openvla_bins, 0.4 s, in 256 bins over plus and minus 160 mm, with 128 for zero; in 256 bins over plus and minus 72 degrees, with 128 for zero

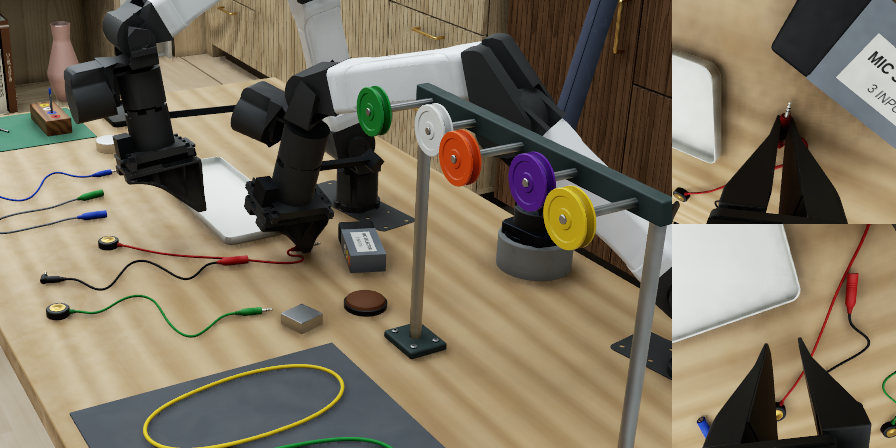R -188 -31 1498, 14 93 33, 38 26 -89, 26. L -40 26 1491, -22 79 57, 48 60 -64, 8. Camera 645, 1 -91 -41

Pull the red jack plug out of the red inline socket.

128 128 128 128 128 128 87 126 126 130 130 128 129 77
